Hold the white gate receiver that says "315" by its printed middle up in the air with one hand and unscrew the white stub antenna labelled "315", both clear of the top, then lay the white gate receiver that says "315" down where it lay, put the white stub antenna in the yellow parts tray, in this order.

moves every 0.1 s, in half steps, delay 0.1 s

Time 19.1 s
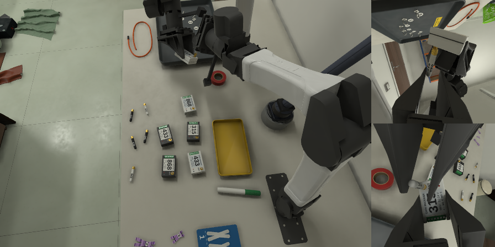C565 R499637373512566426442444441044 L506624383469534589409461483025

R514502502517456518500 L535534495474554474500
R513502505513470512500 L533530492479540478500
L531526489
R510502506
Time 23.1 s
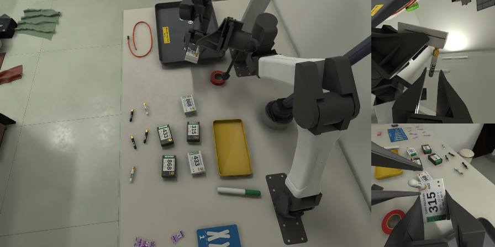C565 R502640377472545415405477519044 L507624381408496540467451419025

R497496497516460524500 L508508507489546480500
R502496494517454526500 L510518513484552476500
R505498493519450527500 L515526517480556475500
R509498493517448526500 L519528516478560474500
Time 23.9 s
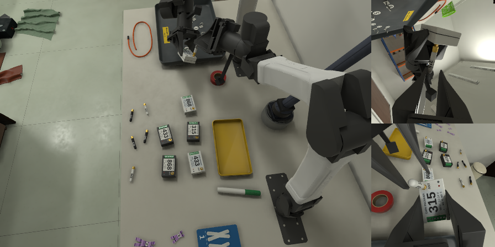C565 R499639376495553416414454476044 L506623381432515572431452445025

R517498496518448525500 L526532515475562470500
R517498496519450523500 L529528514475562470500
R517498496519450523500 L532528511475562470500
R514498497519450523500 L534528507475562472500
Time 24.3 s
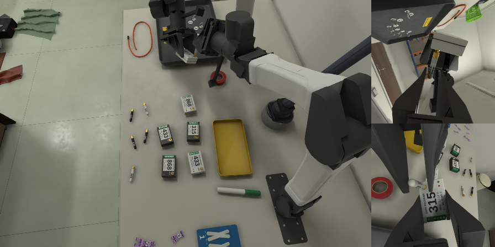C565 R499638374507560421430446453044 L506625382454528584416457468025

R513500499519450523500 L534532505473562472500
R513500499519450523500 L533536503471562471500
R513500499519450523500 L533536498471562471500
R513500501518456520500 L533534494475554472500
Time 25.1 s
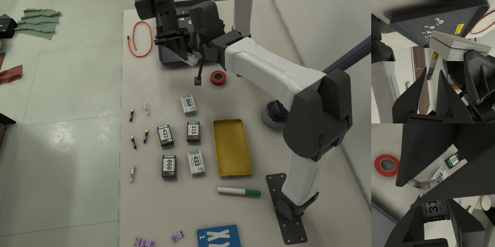C565 R500637373520574435465444425044 L508627384498547588405473512025

L513512495495506496500
hold
hold
R501500503498504495500 L506508496500494500500
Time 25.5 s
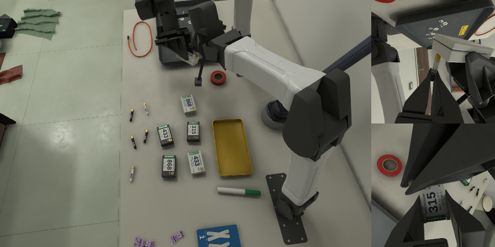C565 R501637373521574436465445424044 L510628384501548588405473516007

R500500504494518489500 L504508495504482506500
R500500504488530482500 L501506492510466513500
R500500504484542476500 L498502488513454516500
R497500503482546475500 L493502486513448516500
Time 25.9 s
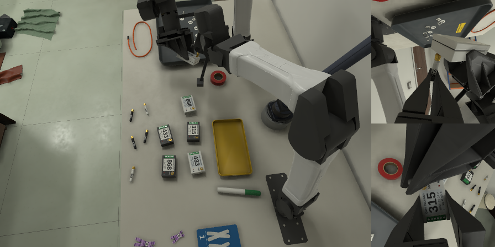C565 R501638374521571433456445428044 L511628384493544590406468509007

R492500503481548477500 L489502485513446516500
R488500504483550478500 L486502486515444517500
R486502503483550478500 L485502485514444519500
R485502505483552478500 L483502484514442519500
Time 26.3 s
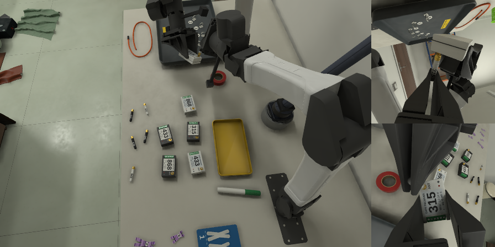C565 R502638375514563424435447445044 L511627384470533589410460484007

R485502505482552475500 L483498482514442519500
R485500505480554475500 L482494482514440519500
R483502504482554475500 L482492482515440521500
R483502506481554477500 L481492484514440523500
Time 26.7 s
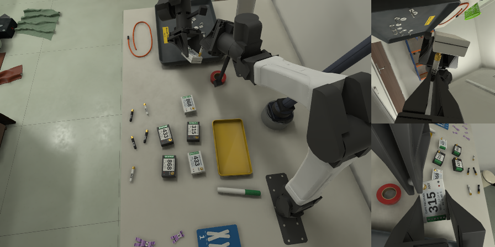C565 R503639376504556417418454465044 L511626384447523581420455460007

R481502505481554477500 L483488484516440524500
R481500505482554475500 L483484484515440526500
R481500503480554475500 L483480484515440526500
R481498503480554475500 L484476487517440526500
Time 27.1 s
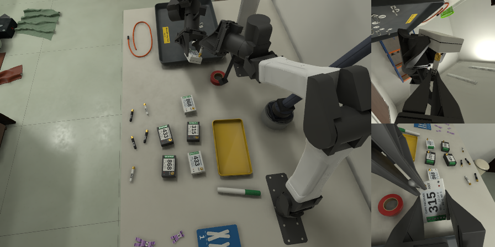C565 R504640377490550414408462489044 L510627383426512566438451439007

R485496505478554474500 L486472488517442528500
R485496505483546478500 L489472489516450524500
R488496504487532484500 L493474491512466518500
hold
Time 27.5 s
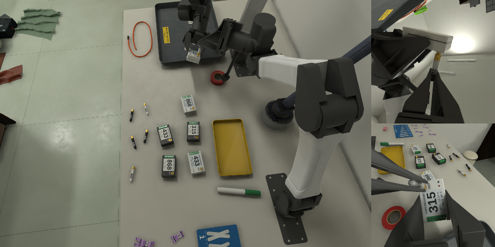C565 R504640377475545414404474514044 L508625382410499545462450422007

hold
hold
L503486499503498503518
R492504503502504501500 L503488499503498503500
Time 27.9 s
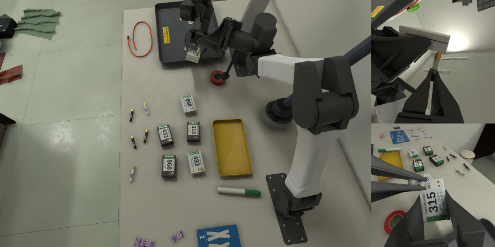C565 R503640377472543414405477519044 L507624382408496540467450420008

hold
hold
R496500500503494503500 L498494499498504499500
R494500498507482509500 L500498500494518493500
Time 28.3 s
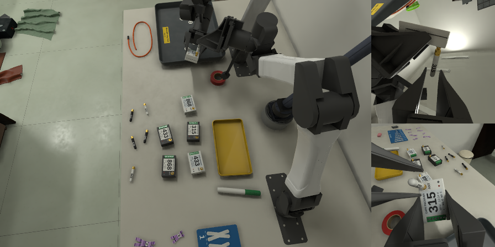C565 R502640377471544415405477520044 L508623382409495540467451419025

R494498498512468518500 L502500501491532485500
R497498497516458524500 L507506505487546479500
R502498494517454526500 L509516510484552476500
R507498494519450527500 L514528514480558475500
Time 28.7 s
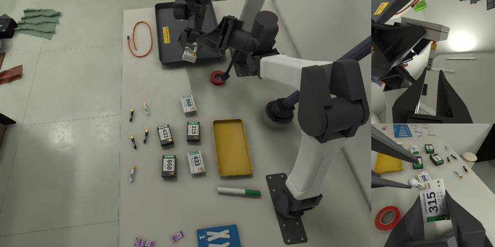C565 R500639377479546414405469507044 L507621380413500550457451424025

R510500496519450527500 L517532516478560474500
R512498496519448527500 L519534516477560471500
R515498495517448526500 L522534515477560471500
R515498495518448525500 L523534514475562470500
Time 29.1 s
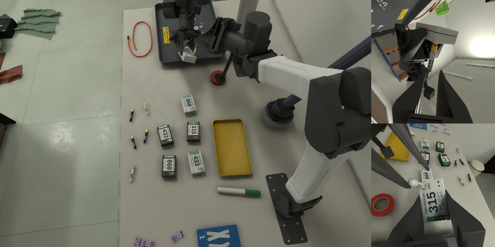C565 R499639376491551415412456483044 L506622381427512568436451440025

R516498493518448525500 L525534512476562469500
R515498495518450525500 L527532513476562469500
R513498495518450525500 L531528513476562469500
R512498496519450523500 L533528509476562469500
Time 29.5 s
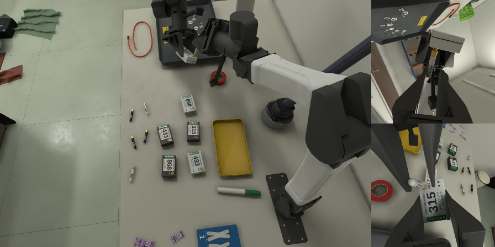C565 R499638375504558419426447459044 L506624382448525582419455462025

R512498496521450524500 L536528506475562470500
R514498497521450524500 L535530504473562472500
R514498497521450524500 L535536504471562471500
R515500500519450523500 L535536499471562471500
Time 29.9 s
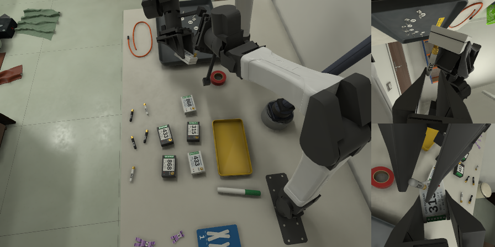C565 R499637373514566426445443439044 L506624384472536589408463487025

R514500502517456518500 L534534497474554474500
R514502503513470512500 L533532492480542479500
L531528489485528485500
R510502506
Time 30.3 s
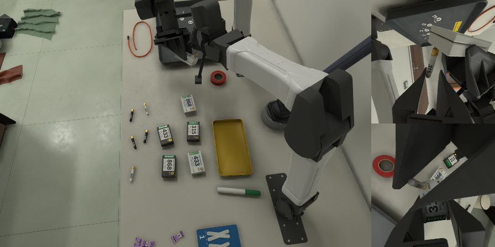C565 R500637372520573434464443426044 L508626385496545589405471510025

L518516492492510493475
L512510496495506496500
hold
hold
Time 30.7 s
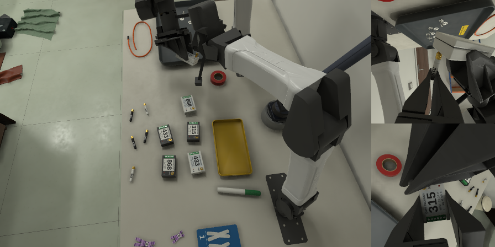C565 R500637373521574436465444424044 L510627384501548588405474516007

R501500503498504495500 L504508495500494500500
R500500504494518489500 L504506495504480506500
R500502506488530482500 L500504494510466513500
R500500506484542476500 L497502490514454514500
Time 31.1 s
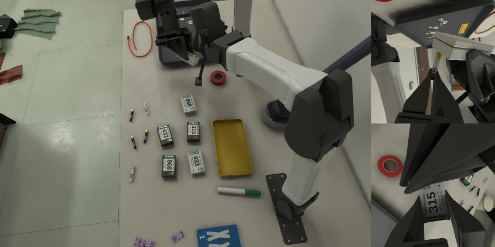C565 R501638374521573435462445426044 L511627384499546589405471514007

R496500505484546476500 L492502488515448517500
R491500505483548478500 L488502487515444517500
R490500504483548478500 L486502486515442517500
R487500505481550477500 L485502483515442517500
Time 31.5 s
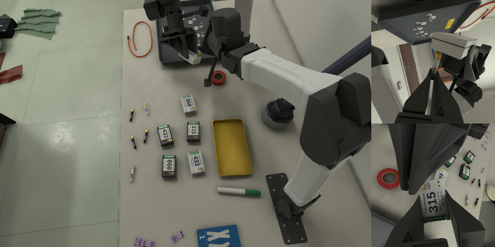C565 R502638375516565426440447440044 L511627384476536590408461491007

R485500505481552477500 L483500482514442519500
R483500504481552477500 L484498481514442519500
R484500502481554477500 L484496481513442521500
R481502503481554477500 L482494482513440521500
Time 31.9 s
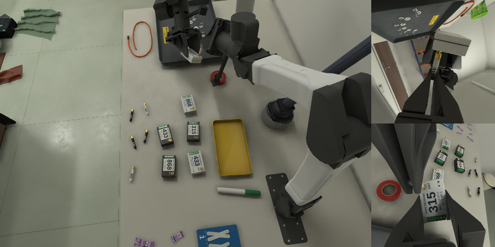C565 R503639376507557418422452460044 L511626384452525584417455466007

R481504503483554478500 L481492484515440521500
R481502505481554477500 L481488484516440524500
R483500504482554475500 L483484484518440525500
R483498504480554475500 L484482487517442526500
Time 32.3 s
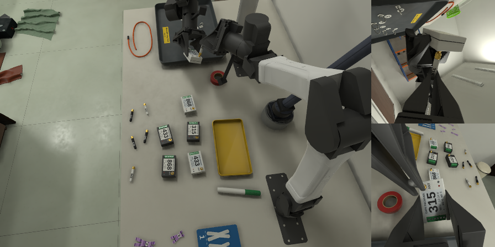C565 R504640377493552415410460483044 L510626383431514571433452444007

R483496504480554475500 L484478487519442527500
R485496505480554475500 L485476489519442527500
R485496505480546479500 L489476489516452524500
R488496504485532485500 L493478491512466518500
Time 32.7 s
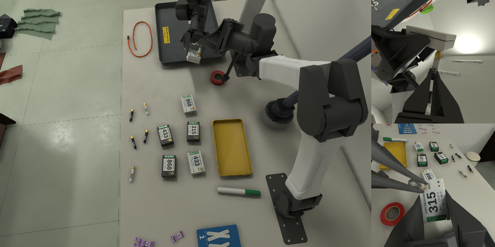C565 R504641377478547415405471509044 L509625383413501550456450425007

hold
hold
hold
R490500503500504500500 L501488498503496503518
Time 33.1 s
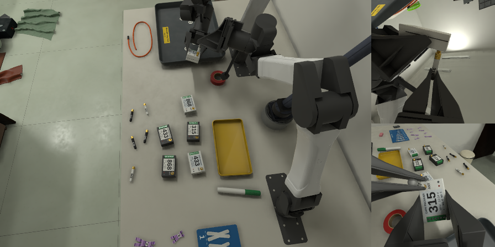C565 R503640377472544414405477519044 L508624382409495541466450420007

hold
R493500501 L501492498504498502500
hold
R498498499503494503500 L501498498499506497500
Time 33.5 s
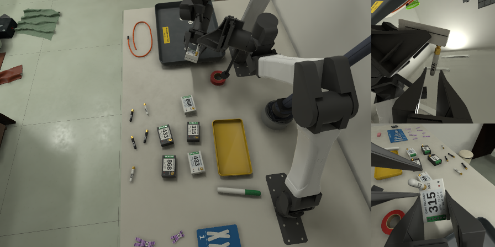C565 R502640377471544415405476520044 L508623382409494541467451419025

R496498498508482512500 L501500498492518493500
R494496498514470519500 L502502501486532488500
R497498497518460525500 L507508505480544481500
R502500494519456527500 L511520511475550477500
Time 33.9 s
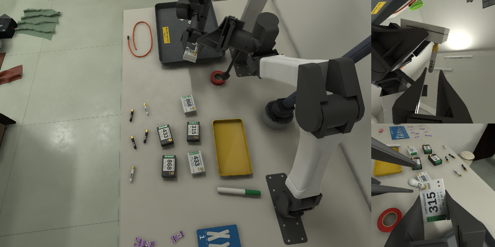C565 R500639377475545414405471513044 L507621381411496546462450422025

R507502492521452528500 L514528514475554472500
R509502493521450528500 L515534515473556470500
R509500493520450530500 L518536514474558468500
R510500496521450528500 L521540511477560467500
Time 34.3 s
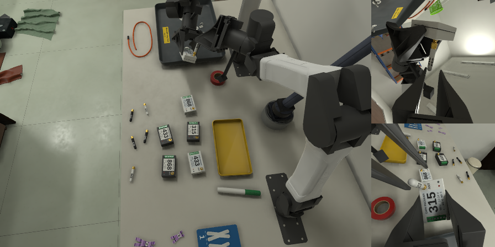C565 R499639376487550415410458489044 L506621381423509563442448437025

R510498496521452528500 L526540511477560467500
R512498496521452528500 L527540509479562466500
R512498496519452527500 L529536509481562466500
R512498496520450525500 L530528512481562466500
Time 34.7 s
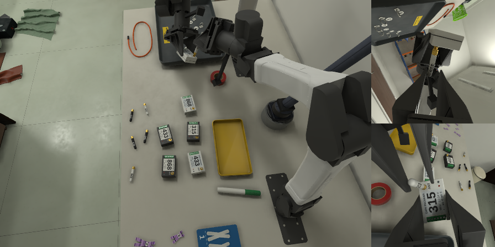C565 R499638375497557418422447466044 L506624381442523578423452457025

R512500496520450525500 L532524511481562466500
R512500496520450525500 L533520509481562468500
R514500497520450525500 L534526507476562469500
R514502497521450524500 L533530505475564472500
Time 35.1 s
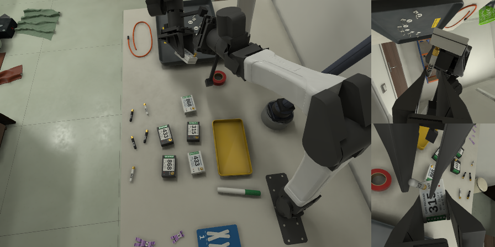C565 R499637374507565424440442445044 L506624383466534588410461480025

R514502497521450524500 L532530502472562473500
R515502500518456520500 L531530498475556477500
hold
R515502506508480506500 L528524490
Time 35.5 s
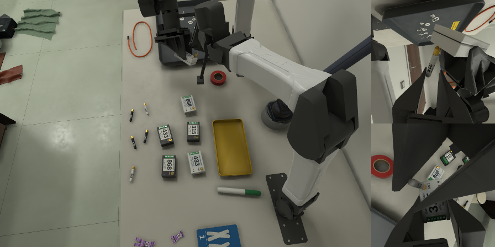C565 R499637372514572432462440429044 L507625385492544589405470506025

hold
L516516492493510495475
hold
R504500502
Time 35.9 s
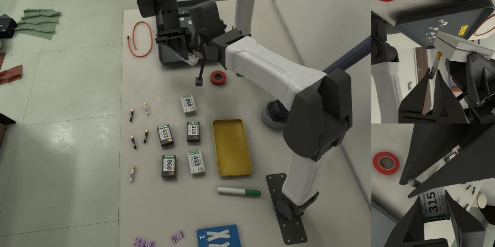C565 R500637373516574435467442426044 L510627384501548588405474515008

R502500501
R499500502497506497500 L503506499499492497500
R498500504493518491500 L501506498506478502500
R498502504488532482500 L500504496511464509500
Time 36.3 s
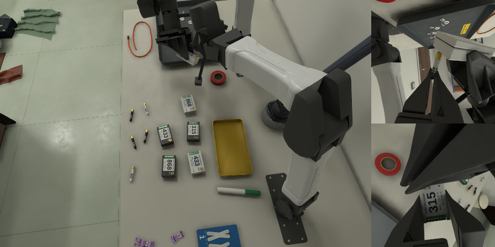C565 R501638374517574435466443425044 L511627384502547588406472517007

R496500500483542478500 L493500491515450511500
R491498501481546477500 L487498488516442513500
R488498502481548477500 L483498489516438513500
R487498501481550477500 L482498486515438515500
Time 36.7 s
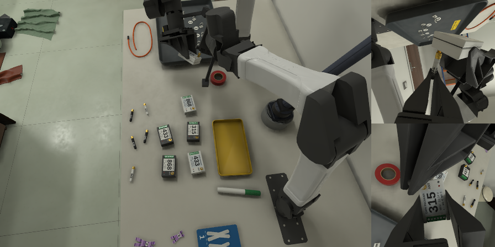C565 R502638375514568428447444437044 L512627384483539591407463499007

R484498502481552477500 L480498485515438517500
R484498502481554477500 L479498483516438519500
R482498501481554477500 L479494483517440522500
R484498502479554476500 L480492481521440524500
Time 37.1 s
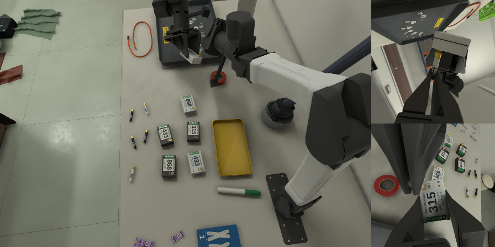C565 R503639376505562421428448454044 L511627384459529586414455474007

R482496501479554476500 L479488483522442526500
R483498504479554476500 L480486485523444529500
R483498504479556476500 L480482485524444531500
R483496504478556474500 L482478486526446532500
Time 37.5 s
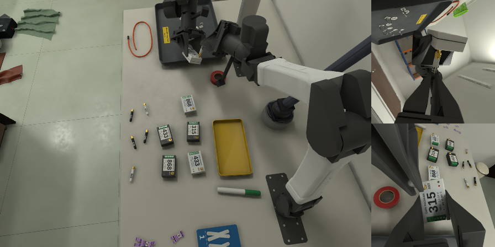C565 R503640377492556417414454477044 L511627383437516576428450451007

R486494503476556473500 L482472486528446533500
R486494503475554470500 L485468485529448534500
R490494503476554469500 L486466486529448534500
R491494501477546471500 L491466485527456528500
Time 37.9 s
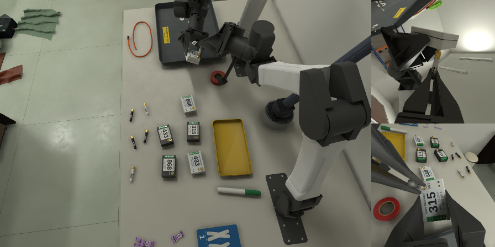C565 R503641377477550417408462503044 L509626383419499559450449430007

R493494501
hold
hold
hold
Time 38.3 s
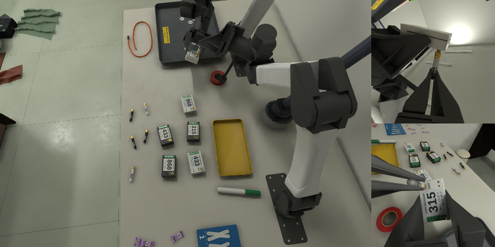C565 R502641377468546417407469519044 L508625382412488546465452420007

L500480496506496507518
hold
hold
L499492497
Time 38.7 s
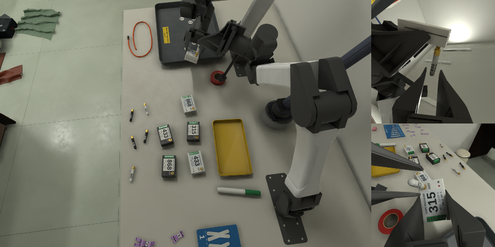C565 R502640378468546417406472521044 L509623381412485545466452419025

R498500499502496501500 L500498500496504498500
R498500499507484509500 L499502502489516491500
R496498498513470516500 L501506503478528485500
R497498497516460524500 L505512509472538478500
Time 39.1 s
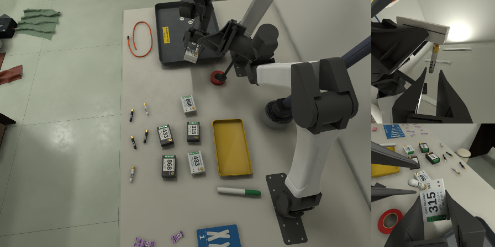C565 R501640378470546417406472518044 L508622381413486547465451420025

R500498494519454527500 L507524514468546472500
R506500492520452530500 L511536515466548467500
R507498492520450530500 L515542515465552464500
R509498493518450529500 L518548514466552462500
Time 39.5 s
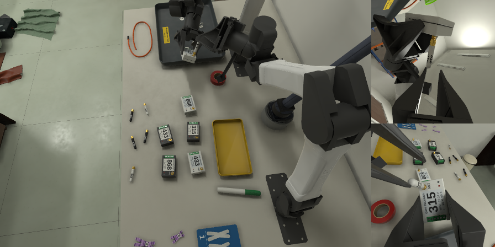C565 R499639377481550416409459497044 L507620381421499562448448432025

R511498494518450529500 L521548513468554461500
R512498492519450527500 L523546512471556460500
R514498493519450527500 L526542511475558462500
R511498494517450526500 L529538509477558462500
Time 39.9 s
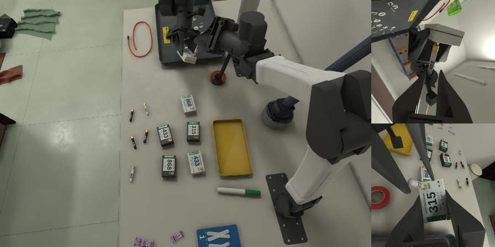C565 R499638375492555417420447472044 L506623382437517576428451451025

R512500496518450525500 L531536508478560463500
R512500496518448525500 L531530508478560465500
R514498497520448525500 L534528507477560467500
R514498497520448525500 L534528507476562469500
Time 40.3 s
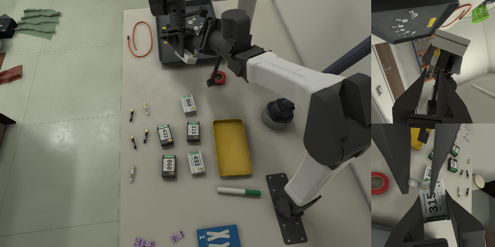C565 R498638374503562421436441451044 L506624383459531586413459474025

R516500498520450525500 L533534505473562470500
R513502499521450524500 L532532500470564473500
R513502501518456518500 L534530497473556476500
L532528491479542483500
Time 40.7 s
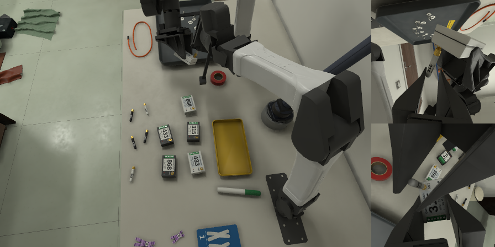C565 R499637372511569429459438433044 L507625385486542590405468500025

hold
hold
L518516492493510495475
hold
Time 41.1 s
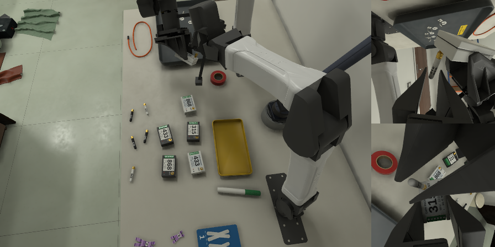C565 R500637373515573433468440427044 L509627384500548588404474514024

R506500502500498500500
hold
R500500500496506498500 L503506497500492496500
R497500501492518493500 L502504496506478500500
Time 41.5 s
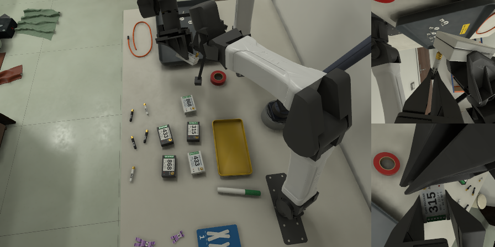C565 R500637373517573434467441426044 L510628384502548588406472517007

R497502503487530484500 L500502496512462507500
R495500502482542480500 L494498493515450511500
R490500503480548479500 L489498491517442511500
R486500503480550479500 L486498488517438511500
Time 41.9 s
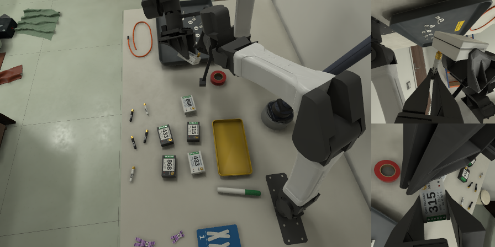C565 R502638374515569429453442434044 L512627385490542590406465505007

R484500502480550479500 L482496486518438514500
R482500501480552479500 L481496484517438516500
R482498501480552479500 L482496482518438518500
R482498501480554481500 L482494482517440522500
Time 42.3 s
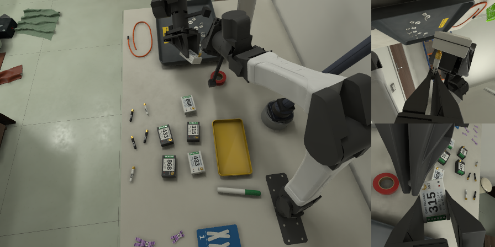C565 R503639376506562422432445451044 L512627384465532588412457480007

R482496501480554479500 L480492481520440525500
R482496501480554479500 L479488483521442528500
R480498502480554479500 L478486485525444530500
R481498503479554476500 L480480485526446532500
